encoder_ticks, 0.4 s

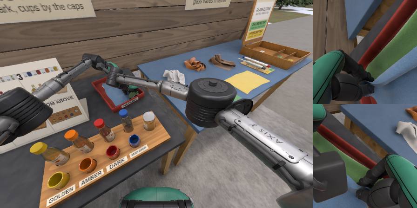R joints 90 -14 -93 49 44 -73 112, 623 172 47, 16 30 -94, 84 -54 -2, 0, tips 16 37 125, 24 48 125, 7 46 125, -10 43 56, -22 42 51. L joints 82 29 -67 44 65 -45 -37, 769 295 52, 30 37 -88, -76 65 2, 0, tips 17 -38 126, 25 -51 126, 7 -49 125, -10 -43 56, -22 -42 51. Torso joints 219. Base. Head 0 38. Camera 153 0 448, 68 0 -73, 0 -100 0
3067,1888,987,2608,2551,1215,3318,0,16,37,125,24,48,125,7,46,125,-10,43,56,-22,42,51,2977,2383,1289,2551,2790,1539,1627,0,17,-38,126,25,-51,126,7,-49,125,-10,-43,56,-22,-42,51,219,0,0,2048,2048,2481

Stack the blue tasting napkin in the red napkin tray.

3059,1898,983,2606,2542,1230,3316,0,19,70,109,19,34,118,4,33,116,-11,43,56,-22,42,51,2975,2356,1292,2513,2791,1558,1618,0,19,-75,108,18,-32,117,4,-34,116,-10,-44,55,-21,-42,51,219,0,0,2048,2049,2481
